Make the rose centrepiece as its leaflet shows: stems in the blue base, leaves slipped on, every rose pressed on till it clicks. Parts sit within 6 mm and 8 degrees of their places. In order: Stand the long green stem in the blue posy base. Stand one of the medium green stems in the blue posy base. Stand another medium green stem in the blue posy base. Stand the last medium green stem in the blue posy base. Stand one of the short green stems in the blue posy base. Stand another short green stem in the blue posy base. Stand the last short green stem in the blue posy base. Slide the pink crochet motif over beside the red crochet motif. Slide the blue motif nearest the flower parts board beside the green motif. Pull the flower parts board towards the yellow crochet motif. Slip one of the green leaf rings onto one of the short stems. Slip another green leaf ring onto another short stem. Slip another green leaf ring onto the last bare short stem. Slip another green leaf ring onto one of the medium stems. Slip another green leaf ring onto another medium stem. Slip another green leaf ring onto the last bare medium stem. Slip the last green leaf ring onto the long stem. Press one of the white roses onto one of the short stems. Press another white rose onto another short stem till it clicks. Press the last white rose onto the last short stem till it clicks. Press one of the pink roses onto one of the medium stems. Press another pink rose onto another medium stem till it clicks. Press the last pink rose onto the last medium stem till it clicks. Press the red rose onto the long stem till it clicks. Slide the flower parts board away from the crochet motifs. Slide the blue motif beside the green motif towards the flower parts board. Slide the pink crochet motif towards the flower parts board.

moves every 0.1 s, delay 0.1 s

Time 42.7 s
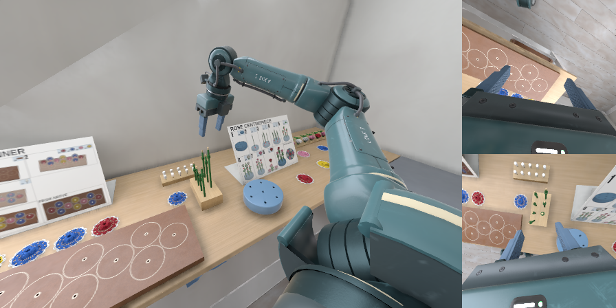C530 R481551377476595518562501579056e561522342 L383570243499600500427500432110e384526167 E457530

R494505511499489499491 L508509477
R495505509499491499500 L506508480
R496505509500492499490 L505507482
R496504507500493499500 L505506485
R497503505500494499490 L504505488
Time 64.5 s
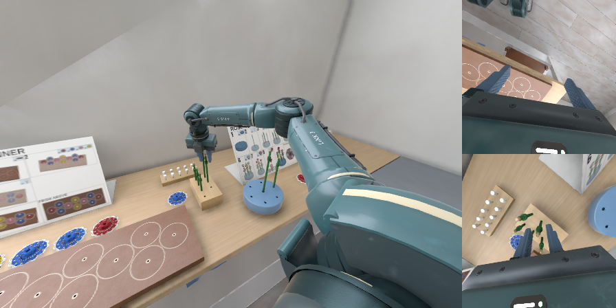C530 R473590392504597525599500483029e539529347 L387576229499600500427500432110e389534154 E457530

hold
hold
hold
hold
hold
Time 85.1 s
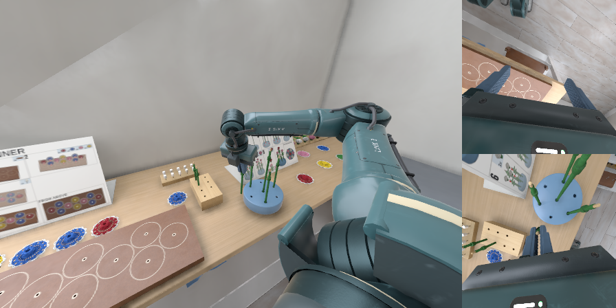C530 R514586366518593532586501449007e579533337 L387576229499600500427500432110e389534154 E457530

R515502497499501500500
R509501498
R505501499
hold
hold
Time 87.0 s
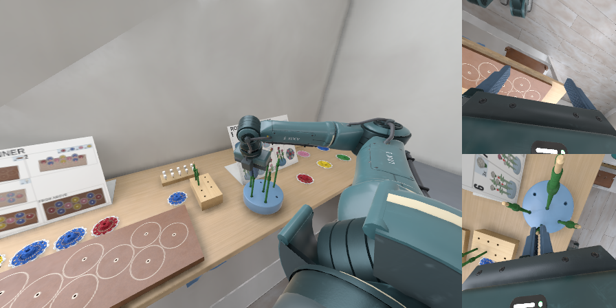C530 R522591367518593531586501448007e585539333 L387576229499600500427500432110e389534154 E457530

R500515500
R500515500
R500511500
R500508500
hold
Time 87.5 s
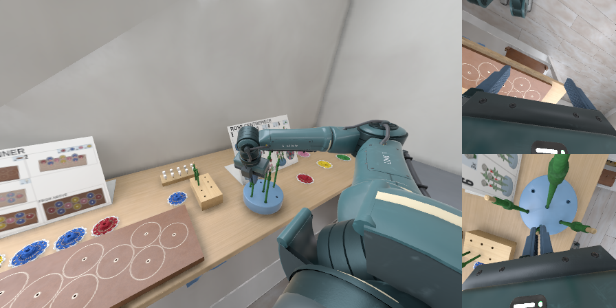C530 R522598367517594531586501448007e585539334 L387576229499600500427500432110e389534154 E457530

hold
hold
R500503500499500500510
R500503500500500500507
hold
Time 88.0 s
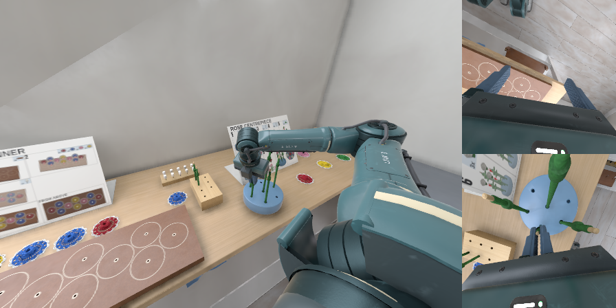C530 R522599367518593531586501448014e585539334 L387576229499600500427500432110e389534154 E457530

hold
R500495499500500500515
R500489498
R496480499
R489471500500499500500
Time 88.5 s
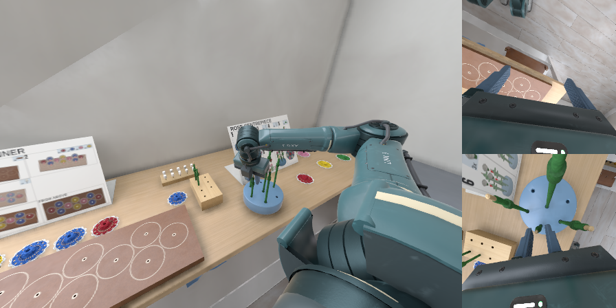C530 R521594367518593531586501448029e584539334 L387576229499600500427500432110e389534154 E457530

R475472504500498500500
R458482512500496500500
R447492518500495500500
R443498519500495500500
R443500519500496500500
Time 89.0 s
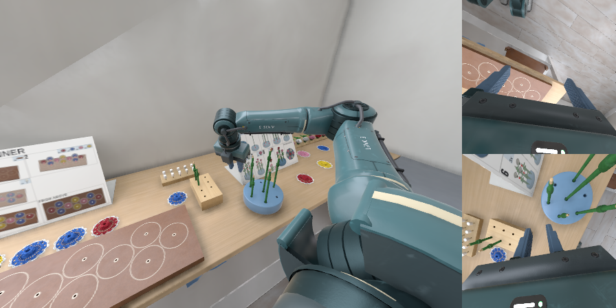C530 R499586373516593532589500454029e564528343 L387576229499600500427499432110e389533154 E457530

R443501520501497500500e442486511
R445502520501498500500
R450503518
R458505515
R468505513501499501500
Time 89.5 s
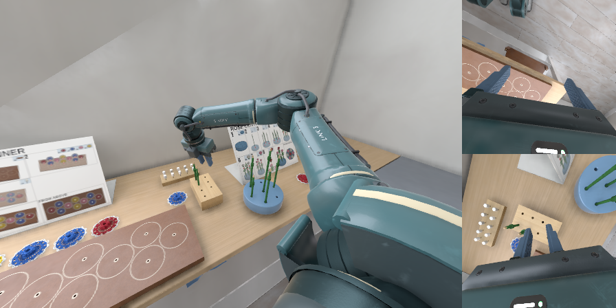C530 R471587383516593532590500457029e535525346 L387576229499600500427499432110e389533154 E457530

R477505510
R485504508501499500500
R491503505
R494502503
R497501502
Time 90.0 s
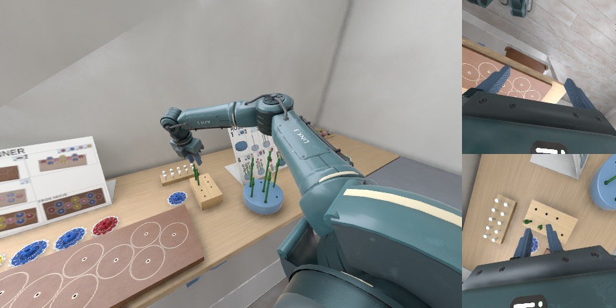C530 R463589386515593533591500458029e526527346 L387575229499600500427500432110e389533154 E457530

hold
hold
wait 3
R500504500
R500508499
R500514499
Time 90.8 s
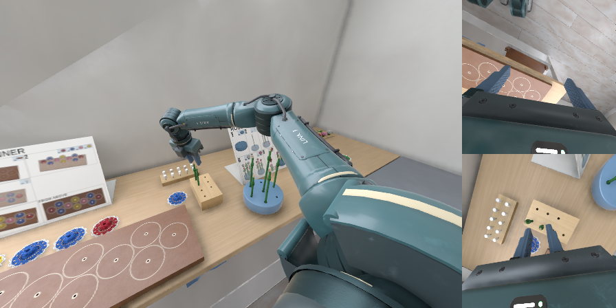C530 R463590386515593534591501458029e526527346 L387576229499600500427500432110e389534154 E457530

R500517500
R501519500
R500518500
R500515500
R500511500
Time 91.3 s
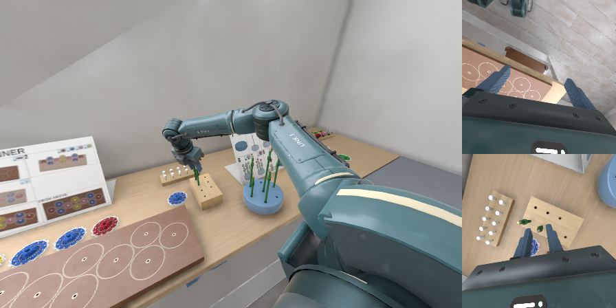C530 R463599386515593534591501458029e525531347 L387575229499600500427500432110e389534154 E457530

R500506501
R500503500
hold
R500501500500500500472
hold
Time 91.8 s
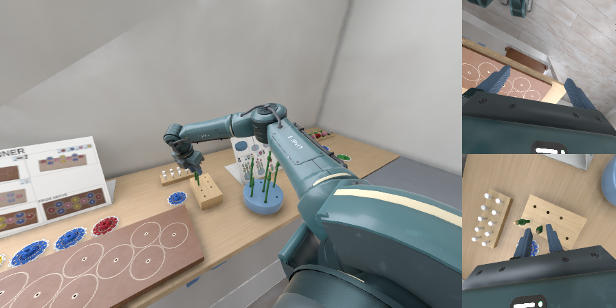C530 R463602386515593534591501458029e525532347 L387576229499600500427500432110e389534154 E457530

hold
hold
hold
hold
hold
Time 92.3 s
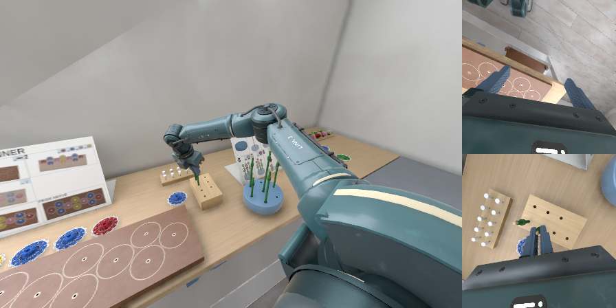C530 R463602386515593534591500458007e525532347 L387575229499600500427500432110e389534154 E457530

hold
R500493500
R500485500
R500476500
R501470499500499500500
R509471494500493500500e518483499
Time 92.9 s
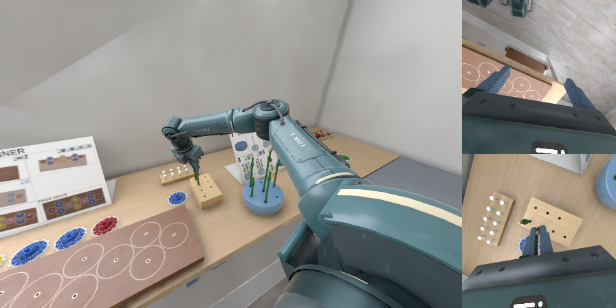C530 R463592386515593534591501458007e526529346 L387576229499600500427500432110e389534154 E457530

R519475489500485500500
R527485486500479500500
R531494483500475500500
R533499481500472500500
R532499481500472499500
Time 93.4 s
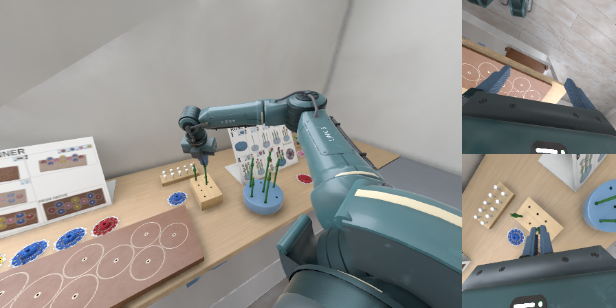C530 R477585378500593537600501497007e551526346 L387576229499600500427500432110e389534154 E457530

R531499482500472499500
R531499483500473499500
R532498482500473500500
R534498481499472500500
R537498480500472500500
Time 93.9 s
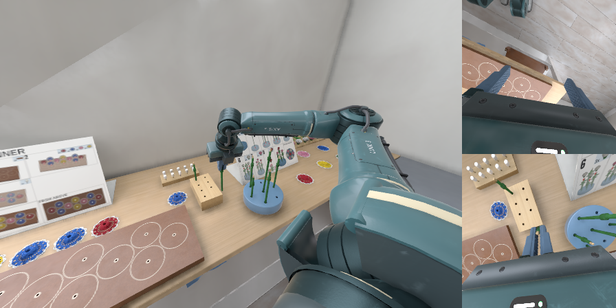C530 R495584368481593533588501548007e579535337 L387576229499600500427500432110e389534154 E457530

R540498479500473499500
R544498476500475499500
R548499473500478499500e540542456
R551499472500485500500
R551500473499491499500
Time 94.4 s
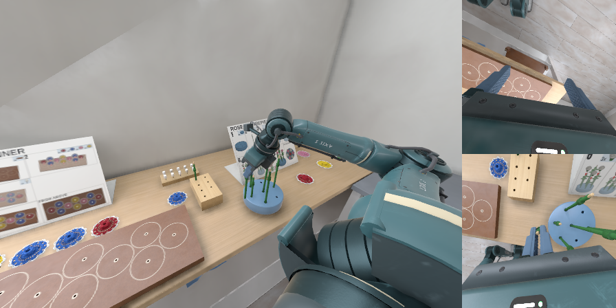C530 R519583355469592524561500579007e602556315 L387575229499600500427500432110e389534154 E457530

R553502483499500499500e518536452
R554505496499507499500e512530456
R546506512499510499500e507518471
R536507524499511499500e503507487
R525506526499509499500
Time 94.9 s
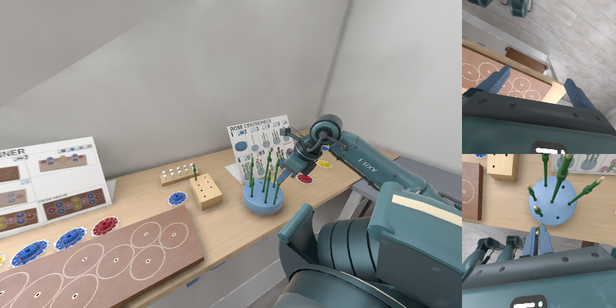C530 R543585354471592525567500575007e608569297 L387576229499600500427500432110e389534154 E457530

R517504522500505499500
R510503516
R506502511500502500500
R503501507
R502500505
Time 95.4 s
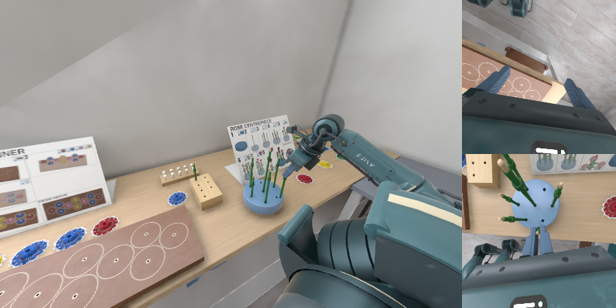C530 R550587363474593527572501569007e608567297 L387576229499600500427500432110e389534154 E457530

hold
hold
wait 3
R498502503
R495503505
R494504506
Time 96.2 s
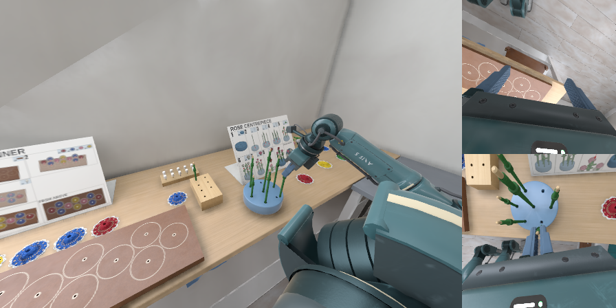C530 R549587365474593527572501569007e608566299 L387576229499600500427500432110e389534154 E457530

R495503505e498501505
R497503503
R499503501
R500505500
R500509500
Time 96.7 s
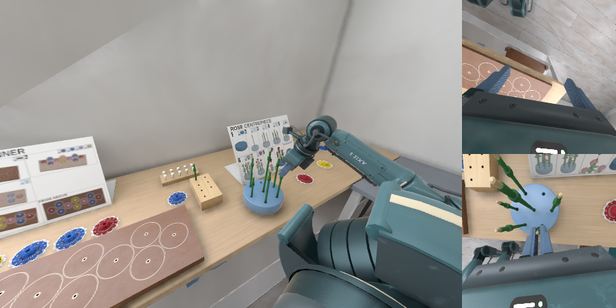C530 R548589366474593527572500569007e608567300 L387576229499600500427500432110e389534154 E457530

R499512500
R500515500
R500515500
R500514500e500505496
R499511500
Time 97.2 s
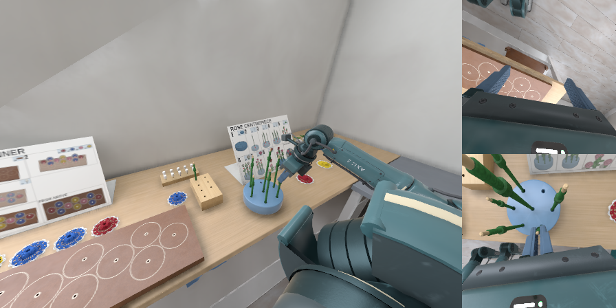C530 R547597367474593527572500569007e608568297 L387576229499600500427500432110e389534154 E457530

R499508500
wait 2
R500503500
hold
R500503500500500500510
R500503500500500500507
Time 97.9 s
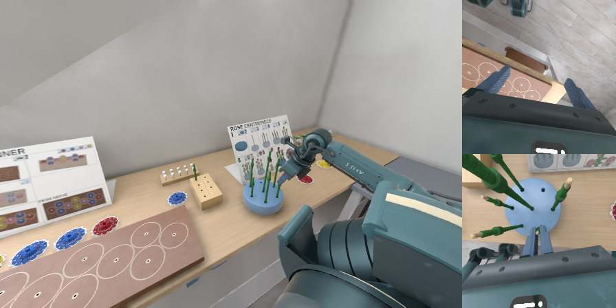C530 R547598367474593527572500569007e608568297 L387576229499600500427500432110e389534154 E457530

hold
hold
R500498500500500501515
R501492499
R502484498500499500500
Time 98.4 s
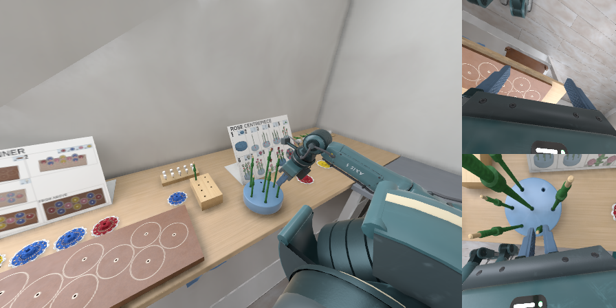C530 R547598367473592527572500569021e608568297 L387576229499600500427500432110e389534154 E457530

R500471494500496500500e498497507
R497461491500491500500e497496511
R489456487500482499500e495493518
R479457486500474499500
R464466492500473500500
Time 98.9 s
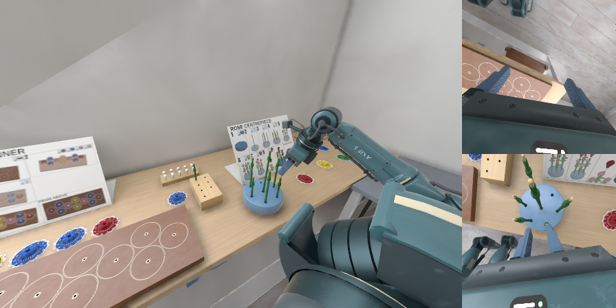C530 R544580362469592522557500582029e607566301 L387576229499600500427500432110e389534154 E457530

R451477501500475500500
R444487510500478500500
R442495517500481500500
R443500523500481500500
R445501527500480501500
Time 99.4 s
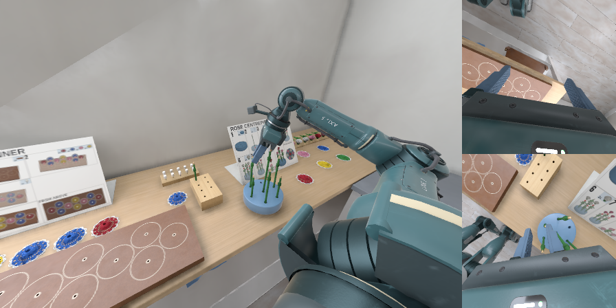C530 R514571367463593505514500599029e594545326 L387576229499600500427499432110e389534154 E457530

R446500530500479501500
R447500532501478500500e449467532
R447500532501478500500e443471528
R448501531501479501500e437479525
R448507530501481501500
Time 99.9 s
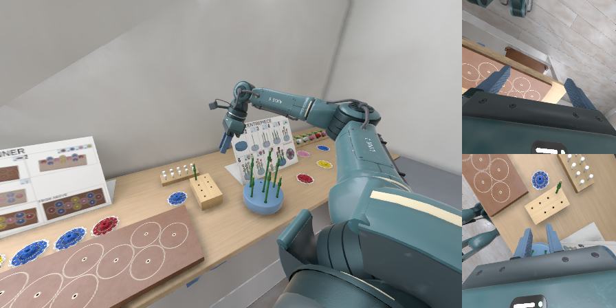C530 R486571383464593490474500596029e564529343 L387576229499600500427499432110e389534154 E457530

R448513528501485501500
R454521523501491500500
R461527518501496500500
R472528513501501500500
R482525509501504500500
